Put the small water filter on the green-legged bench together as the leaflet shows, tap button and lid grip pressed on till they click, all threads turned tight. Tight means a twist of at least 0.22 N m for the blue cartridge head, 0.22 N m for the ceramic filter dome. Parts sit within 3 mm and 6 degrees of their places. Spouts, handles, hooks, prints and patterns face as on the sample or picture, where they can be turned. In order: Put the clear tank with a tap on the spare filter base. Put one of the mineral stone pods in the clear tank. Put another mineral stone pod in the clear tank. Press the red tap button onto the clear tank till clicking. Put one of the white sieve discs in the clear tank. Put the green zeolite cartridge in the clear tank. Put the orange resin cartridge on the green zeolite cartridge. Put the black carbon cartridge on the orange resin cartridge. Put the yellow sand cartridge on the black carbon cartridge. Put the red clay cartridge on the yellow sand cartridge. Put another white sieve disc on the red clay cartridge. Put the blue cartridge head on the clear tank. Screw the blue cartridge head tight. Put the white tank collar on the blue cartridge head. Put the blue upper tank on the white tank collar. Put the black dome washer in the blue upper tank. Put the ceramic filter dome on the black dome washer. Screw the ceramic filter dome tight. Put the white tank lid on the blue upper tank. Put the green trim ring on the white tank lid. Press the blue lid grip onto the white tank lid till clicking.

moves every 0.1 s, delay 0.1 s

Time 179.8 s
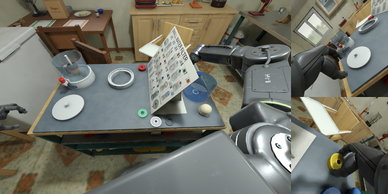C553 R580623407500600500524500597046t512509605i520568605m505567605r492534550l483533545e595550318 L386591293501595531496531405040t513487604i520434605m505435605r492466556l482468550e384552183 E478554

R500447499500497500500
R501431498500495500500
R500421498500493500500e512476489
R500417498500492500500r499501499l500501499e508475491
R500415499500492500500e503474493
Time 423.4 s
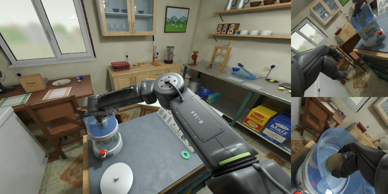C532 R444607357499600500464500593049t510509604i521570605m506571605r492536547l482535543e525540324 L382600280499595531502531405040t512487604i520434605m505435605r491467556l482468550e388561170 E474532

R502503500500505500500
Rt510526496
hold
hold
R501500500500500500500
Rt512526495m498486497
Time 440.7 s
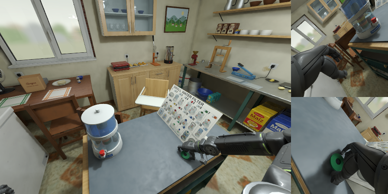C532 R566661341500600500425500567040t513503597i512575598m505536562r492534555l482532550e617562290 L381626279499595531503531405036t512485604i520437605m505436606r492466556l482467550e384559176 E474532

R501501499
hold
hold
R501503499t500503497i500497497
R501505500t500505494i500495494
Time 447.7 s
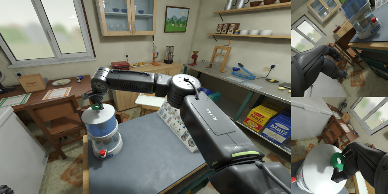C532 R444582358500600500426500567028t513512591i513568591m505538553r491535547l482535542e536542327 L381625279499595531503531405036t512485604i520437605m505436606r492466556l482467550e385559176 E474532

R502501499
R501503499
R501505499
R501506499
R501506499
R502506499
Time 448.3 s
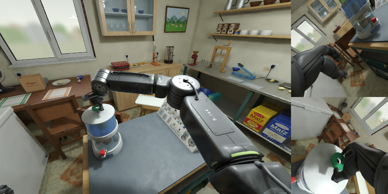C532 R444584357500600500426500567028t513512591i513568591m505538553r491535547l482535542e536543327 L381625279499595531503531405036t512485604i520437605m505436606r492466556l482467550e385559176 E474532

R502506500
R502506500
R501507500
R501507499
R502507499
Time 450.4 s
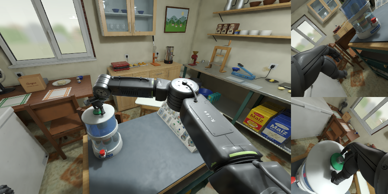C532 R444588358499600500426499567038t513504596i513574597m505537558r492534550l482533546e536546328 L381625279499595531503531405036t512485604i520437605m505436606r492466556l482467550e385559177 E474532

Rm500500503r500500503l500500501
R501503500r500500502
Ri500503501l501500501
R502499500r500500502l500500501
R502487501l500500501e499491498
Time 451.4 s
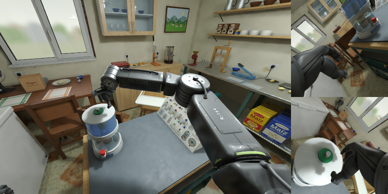C532 R455580364498600500430499572040t513504597i513576598m505536562r492534556l482533549e544542328 L381625279499595531503531405036t512485604i520437605m505436606r492466556l482467550e385559176 E474532

R576498538499513502500e554502497
R575499538498513502500e551505494
R575499537498514502500e547506492
R576499537499514502500e544507490
R576498537499514502500e539506489
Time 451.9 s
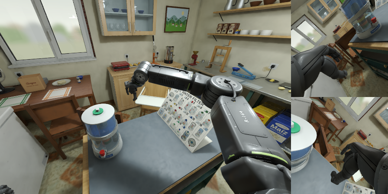C532 R488580380494600498446498584039t513504597i513575598m505536562r492534556l482533550e568544326 L381626279499595531503531405036t512485604i520437605m505436606r492466556l482467550e385559176 E474532

R577498537499514502500e534507489
R577499536499514502500e531506488
R577499534499514502500e528507488
R578499530499514502500e527504486
R580499525499514503500
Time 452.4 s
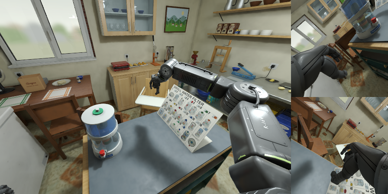C532 R521580396490599498466498594039t513504597i513575598m505536562r492534556l482533550e584547321 L381626279499595531503531405036t512485604i520437605m505436606r492466556l482467550e385559176 E474532

R582500518500515503500
R583500511500515503500
R584501504500515502500
R584501497500515502500
R584502489500515502500
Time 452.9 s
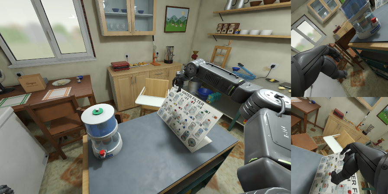C532 R557580402485599500487498599039t513504597i513575598m505536562r492534556l482533550e597549313 L381625279499595531503531405036t512485604i520437605m505436606r492466556l482467550e384559176 E474532

R582502482500515503500
R580503475500515503500
R578503469500515503500
R576503464500514502500
R574503460500514502500
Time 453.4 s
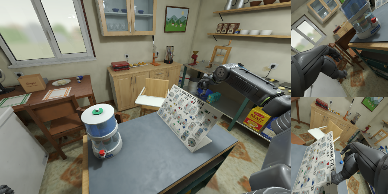C532 R592581393481598504510498599039t513504597i513575598m505536562r492534556l482533550e612553298 L381625279499595531503531405036t512485604i520437605m505436606r492466556l482467550e384559176 E474532

R573503458501514502500
R572503457501513502500e520513456 Le500500502
R573503457500513502500e515515460
R572504457500513503500e512514464
R572505458500514503500
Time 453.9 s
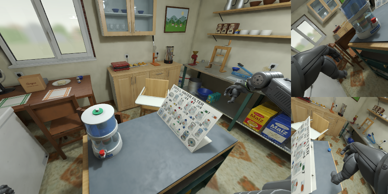C532 R624583376478597510531497595039t513504597i513575598m505536562r492534556l482533550e622559278 L381626279499595531503531405036t512485604i520437605m505436606r492466556l482467550e384559177 E474532

R572505457500514503500
R572507457500514502500
R568515459500514502500
R559532465501516502500
R546551473501517503500e500517481
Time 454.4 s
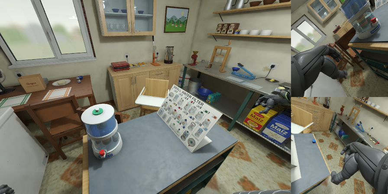C532 R655587358476596515550499587039t513504597i513575598m505536562r492534556l482533550e625562265 L381626279499595531503531405036t512485604i520437605m505436606r492466556l482467550e384559177 E474532

R528567483502516502500
R513577491502515502500
R503582496501514502500
R499580498501513502500
R499574499501512501500e495519507
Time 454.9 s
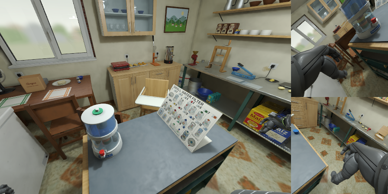C532 R665618352477595522569500572039t513504597i513575598m505537562r492534556l482533550e625570259 L381625279499595531503531405036t512485604i520437605m505436606r492466556l482467550e384559177 E474532

R499564499502511501500
R499548499501508501500
R499531499501505501500
R500516499500503500500
hold
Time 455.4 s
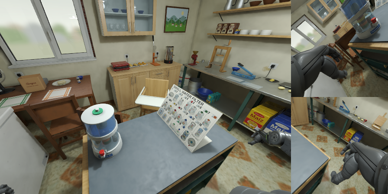C532 R665642352478594527578500563039t513504597i513575598m505537562r492534556l482533550e623577263 L381625279499595531503531405036t512485604i520437605m505436606r492466556l482467550e384559176 E474532

hold
hold
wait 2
R499499499
R498499499
R498499498
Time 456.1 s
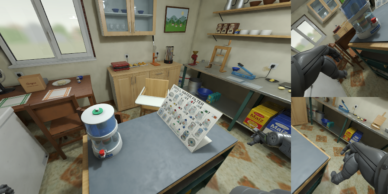C532 R665643352479594527578500562039t513504597i513575598m505537562r492534556l482533550e623577263 L381625279499595531503531405036t512485604i520437605m505436606r492466556l482467550e384559177 E474532

hold
R499499499
hold
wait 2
B497495506
B493487516
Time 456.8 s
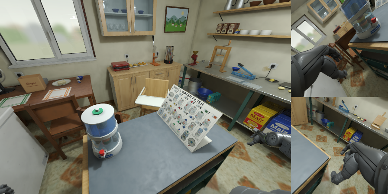C532 R664643352479594527578500562039t513504597i513575598m505537562r492534556l482533550e623577263 L381625279499595531503531405036t512485604i520437605m505436606r492466556l482467550e384559177 E474532

B489478527
B484469536
B480460546
B477454554
B476448561
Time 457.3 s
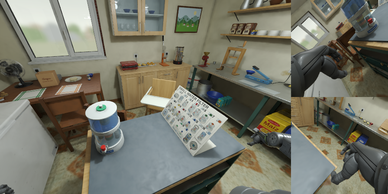C532 R665642352479594527578500562039t513504597i513575598m505537562r492534556l482533550e624577263 L381625279499595531503531405036t512485604i520437605m505436606r492466556l482467550e385559177 E474532

B474444565
B472441569
B472440571
B472440571
B473442568
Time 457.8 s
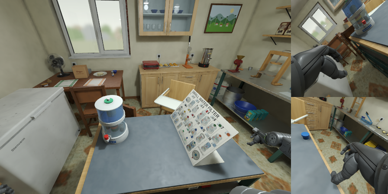C532 R664642353479594527578500562039t513504597i513575598m505537562r492534556l482533550e623577264 L381625279499595531503531405036t512485604i520437605m505436606r492466556l482467550e384559177 E474532

B474445564
B476449559
B479455552
B482463544
B485472535
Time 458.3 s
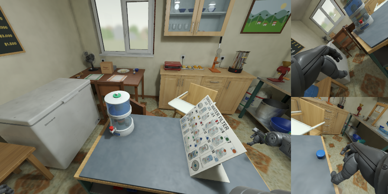C532 R664643353479594527578500562039t513504597i513575598m505537562r492534556l482533550e622577264 L380625279499595532503532405036t512485604i520437605m505436606r492466556l482467550e383559177 E474532

B489480525
B494489513
hold
hold
R492499505500499500500 B500500500
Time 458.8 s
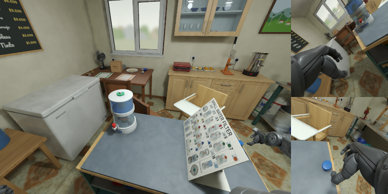C532 R664643352479594527578500562039t513504597i513575598m505537562r492534556l482533550e622577263 L380625279499595531503531405036t512485604i520437605m505436606r492466556l482467550e383559177 E474532

R489500508
R491501507500499500500
hold
hold
hold
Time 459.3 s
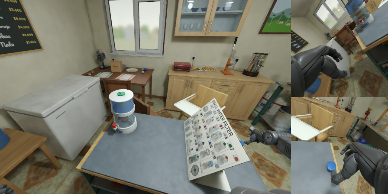C532 R661643355479594527578500563039t513504597i513575598m505537562r492534556l482533550e623576264 L381625279499595531503531405036t512485604i520437605m505436606r492466556l482467550e384559176 E474532

hold
hold
Ri500500501m500500501
Rt500497503i501504504m500501510
Rt502492506i504509507m499510528
Rt502488505i506511505m499535539
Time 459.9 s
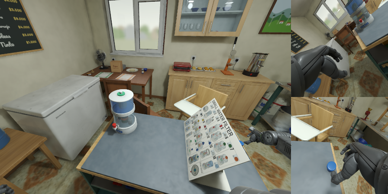C532 R661643355479594527578500563041t513503598i513577599m505536565r492534556l482533550e623576264 L381625279499595531503531405036t512485604i520437605m505436606r492466556l482467550e384559177 E474532

Rt501489503i505508502m500547531
Rt499494501i504504500m501541515
Rt498498500m501524502
hold
hold
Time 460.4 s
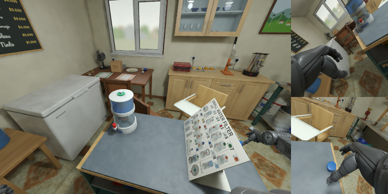C532 R661643355479594527578500563080t513490603i520589604m505586606r492534556l482533550e623576264 L381625279499595531503531405036t512485604i520437605m505436606r492466556l482467550e384559177 E474532

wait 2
Rt500509501i500492501m500494500
Rt500515501i500486501m500488500
R500500500i500486500m500488500
Rt500505500i500496500m500495500
Rt500502500i500497500m500495500
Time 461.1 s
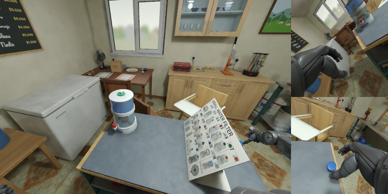C532 R661643355479594527578500563062t513503605i520576605m505579605r492534556l482533550e623576264 L381625279499595531503531405036t512485604i520437605m505436606r492466556l482467550e384559177 E474532

R500499499t500501500i500499500
hold
hold
R501503499
R503510499500499500500
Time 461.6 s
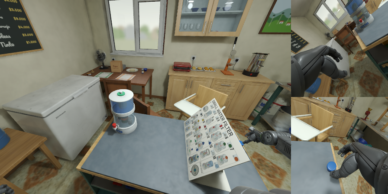C532 R661643355479594527578500563056t513505604i520574605m505574605r492534556l482533550e623576265 L381625279499595531503531405036t512485604i520437605m505436606r492466556l482467550e384559177 E474532

R503518500
R500523503e491521509
R497523505e488530508
R495521505e486533507
R496515504e488525505
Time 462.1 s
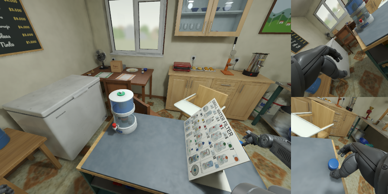C532 R662651356478594526577500564056t513505604i520574605m505574605r492534556l482533550e620583268 L381625279499595531503531405036t512485604i520437605m505436606r492466556l482467550e384559176 E474532

R497509501e493514503
Re497506501
hold
hold
hold
Rt500505500i500494500m500495500
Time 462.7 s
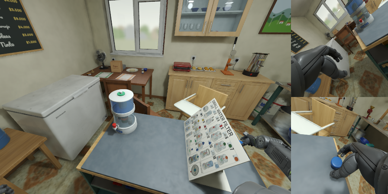C532 R661655357478594526577500564056t513505604i520574605m505574605r492534556l482533550e617589269 L381625279499595531503531405036t512485604i520437605m505436606r492466556l482467550e384559177 E474532

R500499499500501500500e499503500
Rt500505500i500494500m500495500e498504499
Rt500504500i500495500m500495500
Rt500504500i500495500m501495500
Rt500504500i500495500m501495500
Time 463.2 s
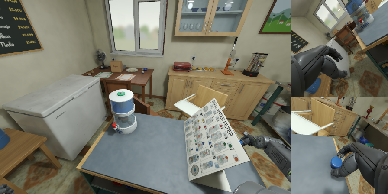C532 R661655357479594526578500563043t513511604i520566605m505567605r492534556l482533550e617590269 L381625279499595531503531405036t512485604i520437605m505436606r492466556l482467550e384559177 E474532

Rt500504500i500495500m500495500
Rt500504500i500495500m500495500
Rt500504500i500495500m500495500
Rt500504500i500495500m500495500
Rt500499500i500501500m500495500
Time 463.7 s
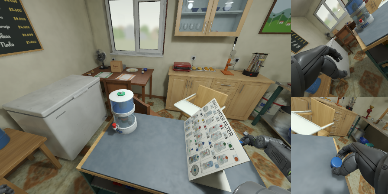C532 R661655357479594526578500563030t513515605i520558606m505559605r492534556l482533550e617590269 L381625279499595531503531405036t512485604i520437605m505436606r492466556l482467550e384559177 E474532

Rt500502500i500499500m500499500
Rt501514497i499494498m500496498r500500498l500500499
Rt502525493i499488497m499492496l500500498
Rt502522494i499490497m499491496r500500497
R499497500t502522494i499489497m500490496l501500498
R499485500500498500500i498488497m500489497r500500498l501500498e501499494
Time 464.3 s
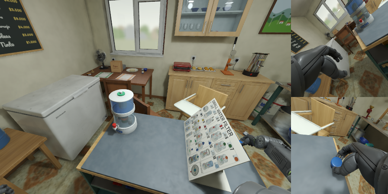C532 R661655357479594526578500563027t513518604i520558605m505558605r492533554l482533548e617590269 L381625279499595531503531405036t512485604i520437605m505436606r492466556l482467550e384559177 E474532

R500468499501497499500t501522494r500500498e505495488
R500448498502494497500t502523494i498488497r500500498l500500498e510488481
R500432498503490495500t502525492i498487496m500489495r500500498l500500498e513479479
R499422499503488494500t503528491i498486496m500487495r500500498e514473481
R499417500504487494500t503530489i498485495m499486494r500500498l500501498e512473485
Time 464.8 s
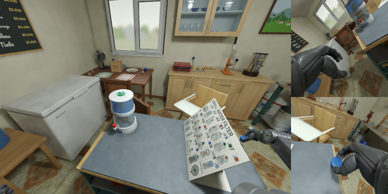C532 R661639357480594527573497568027t513518604i520557605m505558605r492533551l482533545e619587263 L381625279499595531503531405036t512485604i520437605m505436606r492466556l482467550e384559176 E474532

R499415500504486494500r500501498e509477490
R499414500504486494500t503529490e507480496
R499414499503486494500r500501499l500501499e505480501
R497415499504486494500e505480508
R492416499504485493500e504480511
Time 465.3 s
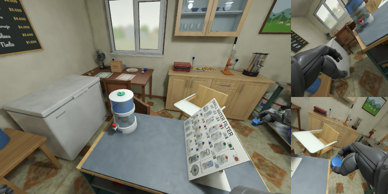C532 R661599357484595528556486582027t513518604i520557605m504557605r492534548l482535543e624574260 L381625279499595531503531405036t512485604i520437605m505436606r492466556l482467550e384559177 E474532

R483420499504484493500t502529490r500501499e502483511
R463436499505483493500
R442456498506483493500
R427478497507483494500
R419494497506484495500r499501499e498515481
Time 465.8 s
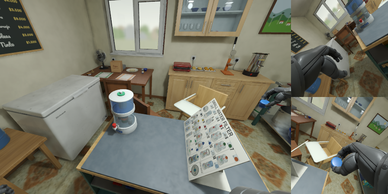C532 R650572357487594531535476590026t512518604i520557605m504557605r492535547l482535543e624571261 L381625279499595531503531405036t512485604i520437605m505436606r492466556l482467550e384559176 E474532

R416504497506485496500e497516484
R415509498506485497500e497514487
R415514497505485497500e498510489
R416519497505486497500e498509493
R417523497506485497500e498508496
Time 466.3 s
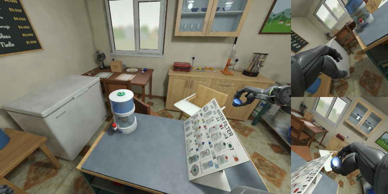C532 R615573356487592536513465593026t512518604i520557605m504557605r491536547l482535543e624576254 L381625279499595531503531405036t512485604i520437605m505436606r492466556l482467550e384559177 E474532

R418527497507485498500e498508499
R420532497507484498500e498508503
R422535497507484499500e498507508
R424539497507485499500e497508514
R425541497507485499500e496509520
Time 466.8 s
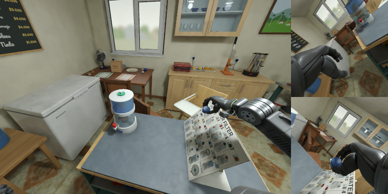C532 R580584356484589542491456589026t512518604i520557605m504557605r491536547l482535543e623579254 L381625279499595531503531405036t512485604i520437605m505436606r492466556l482467550e384559177 E474532

R426543496507485499500e495507526
R428543496507485499500e496497535
R434543497506486499500e498481544
R443542497506487498500e498451560
R448541496504488498500
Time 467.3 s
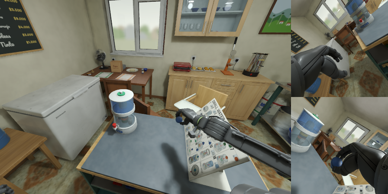C532 R546604356477585548470447579026t512518604i520557605m504557605r491536547l482535543e622575272 L381625279499595531503531405036t512485604i520437605m505436606r492466556l482467550e384559177 E474532

R446539494502490500500
R441523493498494502500e458456583 Le500500501
R434495492495501504500e453472573
R430471491491507504500e446478563
R429459490489510503500e438473558
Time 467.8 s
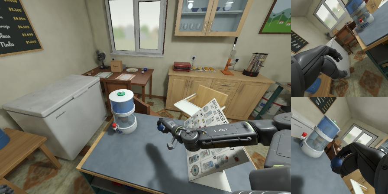C532 R520613354473585546465447577026t512518604i520557605m504557605r491536547l482535543e606555305 L381625279499595531503531405036t512485604i520437605m505436606r492466556l482467550e384559176 E474532

R431454493488510502500e430464551
R432451500488510502500
R435449510488511502500
R440447520488512503500
R447446531487512504500
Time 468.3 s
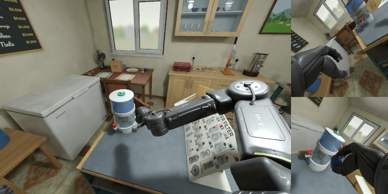C532 R493595354476590535479460589026t512518604i520557605m504557605r491536547l482535543e582542321 L381626279499595531503531405036t512485604i520437605m505436606r492466556l482467550e385559176 E474532

R456446542488512505500e451471505
R464448552488511506500e456477502
R472450561489511506500e457483501
R478453567490511506500
R482457572490512506500
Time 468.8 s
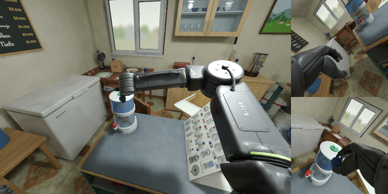C532 R473573373475594521498477597026t512518604i520557605m504557605r491536547l482535543e560530325 L381625279499595531503531405036t512485604i520437605m505436606r492466556l482467550e385559176 E474532

R485474568489513506500
R489503557489514507500
R494527540490513507500
R499536523493510506500
R504530511
